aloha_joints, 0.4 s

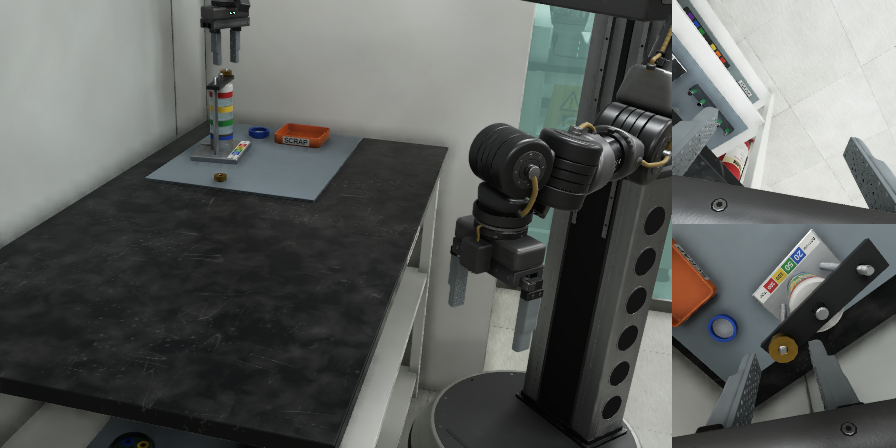R joints 82 65 -102 50 -73 10 147, 456 -698 1007, 0 1 -100, 95 33 0, 43. L joints 25 2 19 78 -28 -103 9, 549 347 880, 0 0 -100, 0 100 0, 110. Torso joints 900. Base. Camera 1145 935 1348, -49 -78 -39, -86 51 4
[0.428, 0.035, 0.337, 1.358, -0.487, -1.802, 0.154, 1.00, 1.432, 1.140, -1.779, 0.866, -1.274, 0.175, 2.568, 0.39, 0.900, 0.000, 0.000, 0.000]

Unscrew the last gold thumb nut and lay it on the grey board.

[0.429, 0.036, 0.337, 1.357, -0.487, -1.801, 0.154, 1.00, 1.427, 1.137, -1.777, 0.855, -1.272, 0.175, 2.581, 0.39, 0.900, 0.000, 0.000, 0.000]
